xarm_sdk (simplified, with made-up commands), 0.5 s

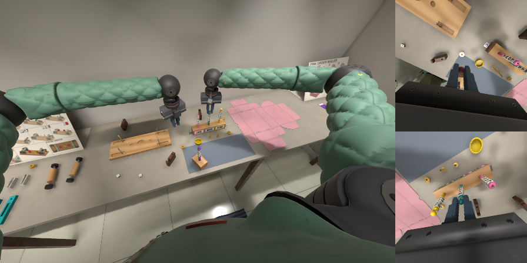R 702 -281 168, 0 -1 -100, 24 97 -1, 13. L 623 -62 206, 0 0 -100, 32 -95 0, 13. Base. Head -17 49. Camera 139 -27 694, 62 -20 -76, -30 -95 0
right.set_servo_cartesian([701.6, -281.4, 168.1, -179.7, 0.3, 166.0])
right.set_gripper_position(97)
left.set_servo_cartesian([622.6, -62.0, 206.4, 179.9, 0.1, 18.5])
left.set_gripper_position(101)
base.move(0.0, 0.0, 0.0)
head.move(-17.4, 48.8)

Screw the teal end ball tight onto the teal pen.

right.set_servo_cartesian([702.7, -280.9, 168.2, -180.0, 0.5, 102.5])
right.set_gripper_position(51)
left.set_servo_cartesian([622.5, -61.9, 206.4, 179.9, 0.1, 18.5])
left.set_gripper_position(64)
